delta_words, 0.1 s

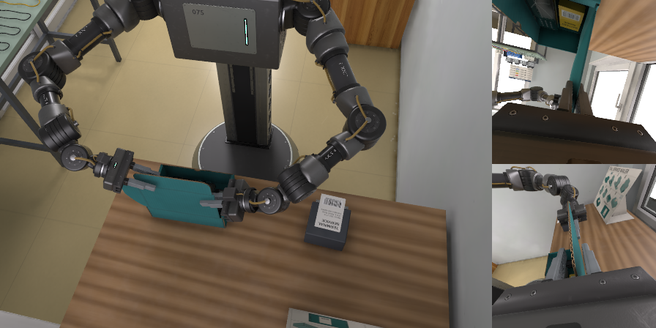R -301 982 556, 92 34 -18, -19 0 -98, 30. L -166 1056 529, -92 34 19, -20 0 -98, 8. Base. Camera 1239, -4 85 52, 100 5 0

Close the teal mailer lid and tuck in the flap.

R left 17 away 4 tipaway 0 L right 0 tipaway 0 close 8 B500500500
